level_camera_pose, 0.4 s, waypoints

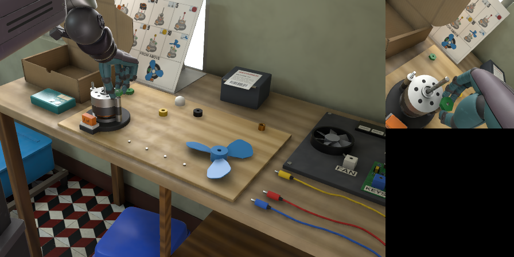R -175 474 968, 3 100 3, 40 -4 92, 20, tips 15 27 124, 24 62 125, 6 62 125, -10 42 56, -22 42 51. Base. Camera 583, 2 51 86, 100 -3 0
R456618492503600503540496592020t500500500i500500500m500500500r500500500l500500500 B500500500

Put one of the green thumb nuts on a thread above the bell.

R455619493498600500540501592031t500492500i500509500m500509500r500500501
